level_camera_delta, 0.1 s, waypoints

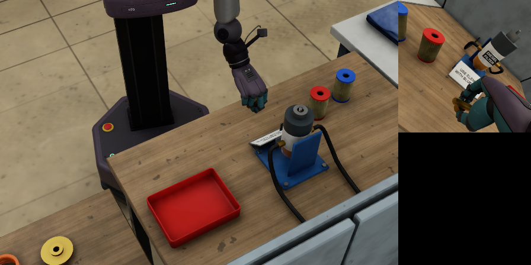R 134 1182 1085, 0 100 0, 57 0 -82, 13, tips 15 30 124, 24 59 126, 7 56 125, -10 43 56, -22 41 51. Camera 1238, -2 77 64, 100 2 0

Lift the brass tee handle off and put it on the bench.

R498522502500502501487t502516496i497487495m500496498r500500500l501499501
